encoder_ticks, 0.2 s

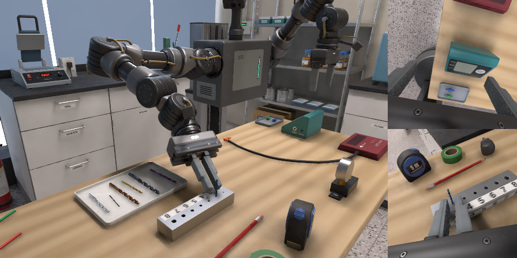R joints 25 100 -42 109 -17 -24 109, 530 -656 895, 83 -25 -50, -28 -96 1, 11. L joints 139 -13 -120 80 -55 53 -172, 482 -65 1017, 0 0 -100, 0 -100 0, 110. Torso joints 579. Camera 850 -1012 1192, -68 65 -35, 69 73 1
2336,3183,1575,3288,1851,1770,3288,11,3627,1899,685,2960,1423,2656,86,110,579

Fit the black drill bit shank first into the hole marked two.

2342,3216,1576,3313,1825,1782,3322,11,3627,1899,686,2960,1423,2655,87,110,579
